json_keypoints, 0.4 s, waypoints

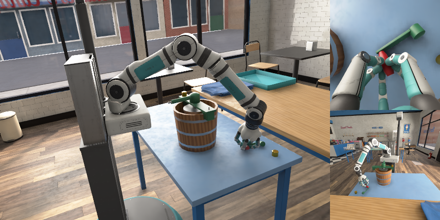R 620 -157 763, 5 40 -92, -11 -91 -40, 24, tips 0 -17 143, 14 -5 141, 18 12 143, -18 11 143, -14 -4 141. Base. Camera 38 -1109 1412, 18 91 -37, 97 -23 -10
{"arm": {"points": [613.3, -204.8, 873.2, 621.9, -137.3, 771.9, 617.1, -177.2, 754.4], "thumb": [0.0, -17.1, 142.7], "index": [14.1, -4.6, 141.2], "middle": [18.2, 11.5, 143.4], "ring": [-18.0, 11.2, 143.5], "little": [-13.9, -4.4, 140.9]}, "base": [0.0, 0.0, 0.000]}

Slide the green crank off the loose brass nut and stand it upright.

{"arm": {"points": [618.3, -165.6, 889.6, 624.2, -121.2, 774.9, 617.7, -175.2, 766.8], "thumb": [0.0, -23.5, 146.6], "index": [23.9, -7.7, 147.4], "middle": [15.2, 21.8, 148.3], "ring": [-15.2, 21.4, 148.2], "little": [-22.7, -7.1, 147.1]}, "base": [0.0, -0.1, 0.000]}
